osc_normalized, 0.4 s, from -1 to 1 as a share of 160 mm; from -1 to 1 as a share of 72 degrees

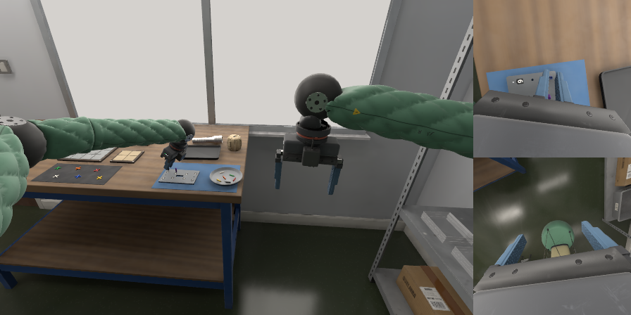R 640 -49 230, 0 0 -100, 0 -100 0, 110. L 983 481 31, 12 49 -87, 97 -25 0, 13. Camera 155 19 555, 86 17 -47, 19 -98 0

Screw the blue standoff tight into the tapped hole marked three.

[0.003, -0.003, -0.002, 0.000, 0.000, 0.000, -1.00, 0.015, -0.006, 0.001, 0.001, -0.005, 0.615, 1.00]
